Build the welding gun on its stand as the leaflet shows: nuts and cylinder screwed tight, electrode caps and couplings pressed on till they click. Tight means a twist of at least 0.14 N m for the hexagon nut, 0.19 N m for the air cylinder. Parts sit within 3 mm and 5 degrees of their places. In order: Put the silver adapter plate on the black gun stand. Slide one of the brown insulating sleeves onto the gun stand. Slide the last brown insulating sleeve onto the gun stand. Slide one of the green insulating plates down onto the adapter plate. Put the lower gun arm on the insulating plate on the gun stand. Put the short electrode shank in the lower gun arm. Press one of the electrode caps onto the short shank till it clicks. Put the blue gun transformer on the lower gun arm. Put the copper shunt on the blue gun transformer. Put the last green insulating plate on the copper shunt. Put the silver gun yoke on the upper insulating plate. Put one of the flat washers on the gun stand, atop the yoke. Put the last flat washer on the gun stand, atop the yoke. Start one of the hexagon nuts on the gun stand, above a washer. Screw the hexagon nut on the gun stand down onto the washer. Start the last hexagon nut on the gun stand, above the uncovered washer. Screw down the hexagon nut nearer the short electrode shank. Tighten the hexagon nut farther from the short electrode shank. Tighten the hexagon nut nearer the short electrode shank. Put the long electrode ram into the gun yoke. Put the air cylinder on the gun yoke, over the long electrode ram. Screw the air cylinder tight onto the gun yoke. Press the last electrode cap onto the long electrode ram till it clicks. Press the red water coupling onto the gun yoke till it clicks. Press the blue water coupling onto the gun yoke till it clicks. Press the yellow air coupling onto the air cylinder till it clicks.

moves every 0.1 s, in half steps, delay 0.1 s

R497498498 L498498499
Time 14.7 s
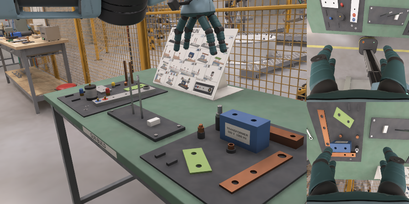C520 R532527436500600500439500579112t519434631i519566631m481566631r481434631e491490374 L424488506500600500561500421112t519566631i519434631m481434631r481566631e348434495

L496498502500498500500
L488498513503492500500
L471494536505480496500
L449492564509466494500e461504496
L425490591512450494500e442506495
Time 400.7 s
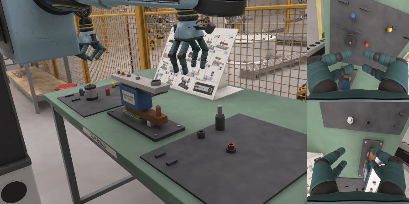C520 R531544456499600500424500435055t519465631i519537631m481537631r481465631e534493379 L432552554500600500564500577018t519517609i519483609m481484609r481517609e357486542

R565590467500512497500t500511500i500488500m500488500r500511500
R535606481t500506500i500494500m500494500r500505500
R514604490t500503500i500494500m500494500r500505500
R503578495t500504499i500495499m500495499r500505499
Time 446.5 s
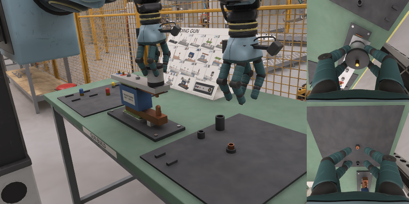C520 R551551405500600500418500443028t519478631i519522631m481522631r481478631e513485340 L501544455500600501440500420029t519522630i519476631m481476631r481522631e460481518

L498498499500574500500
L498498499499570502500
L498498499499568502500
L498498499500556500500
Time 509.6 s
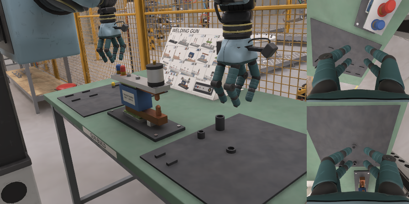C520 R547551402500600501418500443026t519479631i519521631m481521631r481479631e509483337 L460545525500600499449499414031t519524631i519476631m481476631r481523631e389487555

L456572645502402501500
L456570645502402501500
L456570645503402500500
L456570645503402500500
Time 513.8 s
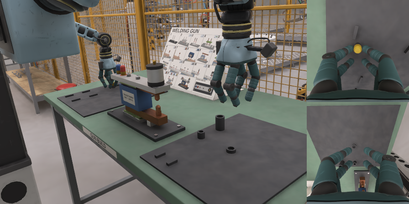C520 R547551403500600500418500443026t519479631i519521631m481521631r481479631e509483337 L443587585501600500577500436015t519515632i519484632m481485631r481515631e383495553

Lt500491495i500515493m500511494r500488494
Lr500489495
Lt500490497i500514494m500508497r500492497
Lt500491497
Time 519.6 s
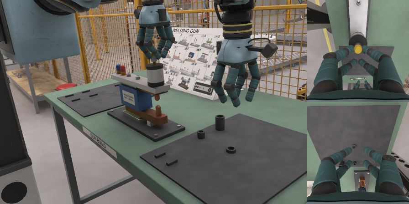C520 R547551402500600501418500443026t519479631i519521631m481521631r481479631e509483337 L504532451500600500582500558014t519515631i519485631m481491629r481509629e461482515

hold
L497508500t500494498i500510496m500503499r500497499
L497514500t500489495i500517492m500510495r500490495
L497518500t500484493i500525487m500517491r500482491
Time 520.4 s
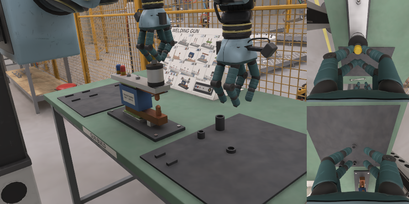C520 R547551402500600501418500443026t519479631i519521631m481521631r481479631e509483337 L504534451500600501582500558011t519514630i519486630m481494627r481505627e461483515

hold
L497502500
L497494500
L497492500
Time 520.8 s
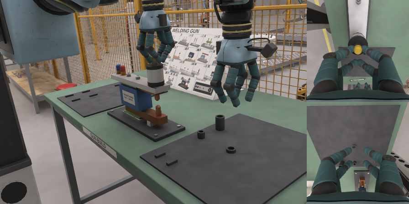C520 R547551402500600501418500443026t519479631i519521631m481521631r481479631e509483337 L504535451500600501582500557011t519514630i519486630m481495627r481505627e462483515

L497492500
Lt500483493i500527485m500517490r500483490
Lt500481491i500530482m500519488r500481488
hold
hold
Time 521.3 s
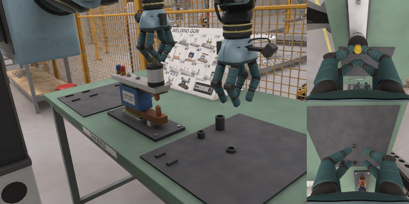C520 R547551402500600501418500443026t519479631i519521631m481521631r481479631e509483337 L504534451500600500582500558011t519514630i519486630m481495627r481505627e461483515

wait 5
L496500499
L496504499
L497508500
L497508500t500483493i500527486m500516491r500484491
L497508500t500482492i500528484m500518489r500482489
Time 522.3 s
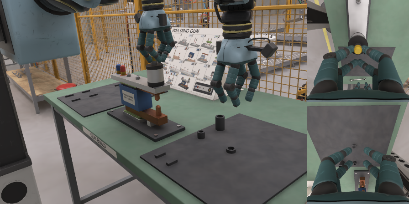C520 R547551402500600501418500443026t519479631i519521631m481521631r481479631e509483337 L504535451500600500582500558011t519514630i519486630m481495627r481505627e461483515

Lt500481491i500530483m500519488r500481488
L497502500
L497496500t500486494i500523489m500515492r500485492
Lt500495498i500508497m500505497r500495497
Lt500501500i500499500m500499500r500501500
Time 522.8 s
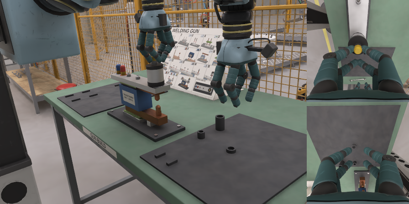C520 R547551402500600501418500443026t519479631i519521631m481521631r481479631e509483337 L504534451500600501582500557012t519514630i519486630m481494627r481505627e462483515

Lt500503500i500497500m500497500r500503500
Lt500505500i500496500m500495500r500505500
Lt500509500i500492500m500489502r500512502
Lt500507501i500494500m500488503r500513503
Lt500504501m500489503r500511503
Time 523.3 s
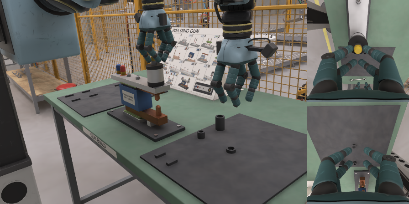C520 R547551402500600501418500443026t519479631i519521631m481521631r481479631e509483337 L504534451500600500582500558022t519519630i519481631m481489628r481511628e461483515

L496498502r500507502
L497490500m500496501r500504501
L497480500
L496464499m500498500
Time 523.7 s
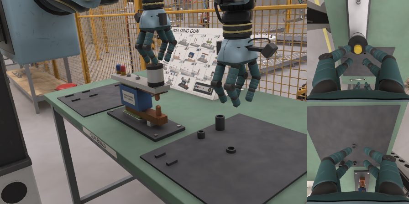C520 R547551402500600501418500443026t519479631i519521631m481521631r481479631e509483337 L504534451500600500582500558030t519524631i519477631m481479631r481521631e461483515

L496454499r500501500
L497462500
L497478500
hold
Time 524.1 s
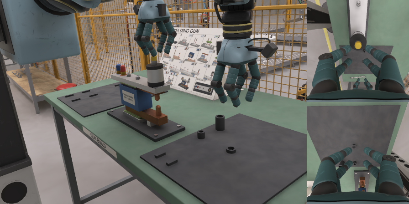C520 R547551402500600501418500443026t519479631i519521631m481521631r481479631e509483337 L504528451500600500582500558030t519524631i519477631m481477631r481522631e461480515

hold
hold
L480498528
L461496558
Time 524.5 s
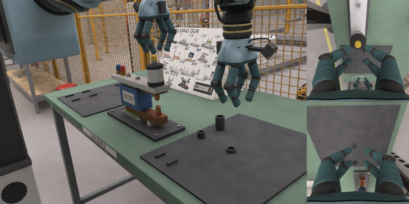C520 R547551402500600501418500443026t519479631i519521631m481521631r481479631e509483337 L504527451500600500582500558030t519524631i519477631m481477631r481523631e461480514

L440494595
L425492621
L417492635
L412492639
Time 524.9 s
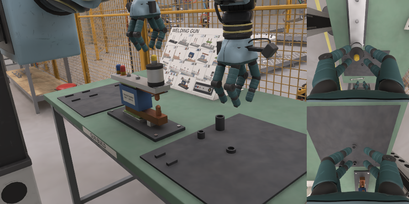C520 R547551402500600501418500443026t519479631i519521631m481521631r481479631e509483337 L496526464501600500582499558030t519523631i519477631m481477631r481523631e454480528

L412492639
L412490639
L414490640
L412492639
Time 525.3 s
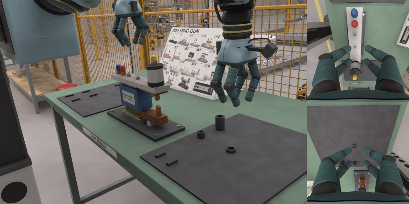C520 R547551402500600501418500443026t519479631i519521631m481521631r481479631e509483337 L482525488501600500582499558030t519523631i519477631m481477631r481523631e434481546

L412492639
L412492639
L412492639
L414492640
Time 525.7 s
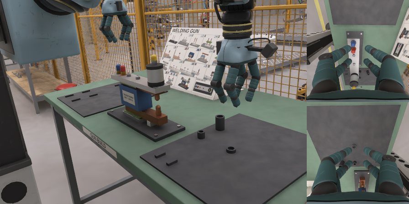C520 R547551402500600501418500443026t519479631i519521631m481521631r481479631e509483337 L468523511501600499582500558030t519523631i519477631m481477631r481523631e407483556

L414494640
L417496632
L435514599
L459530562
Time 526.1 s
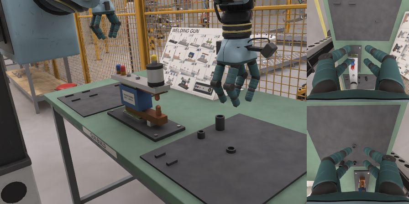C520 R547551403500600501418500443026t519479631i519521631m481521631r481479631e509483337 L455522534501600499582500558030t519523631i519477631m481477631r481523631e382483554

L479528529
L492516511
hold
hold
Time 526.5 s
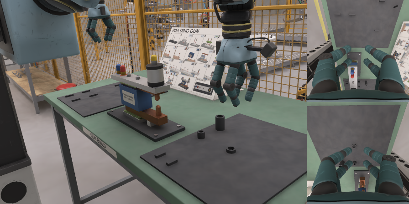C520 R547551403500600500418500443026t519479631i519521631m481521631r481479631e509483337 L449526542500600500582500558030t519523631i519477631m481477631r481523631e375483552

hold
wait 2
L500500497
hold
hold
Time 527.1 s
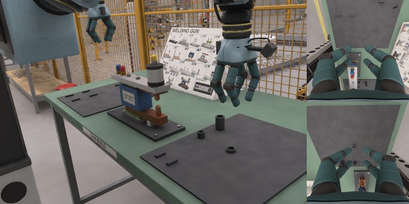C520 R547551403500600500418500443026t519479631i519521631m481521631r481479631e509483337 L449526542500600500582500558030t519523631i519477631m481477631r481523631e375483552

hold
hold
hold
hold
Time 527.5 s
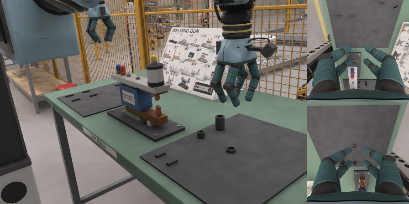C520 R547551403500600500418500443026t519479631i519521631m481521631r481479631e509483337 L449526542500600500582500558030t519523631i519477631m481477631r481523631e375483552

hold
hold
hold
hold
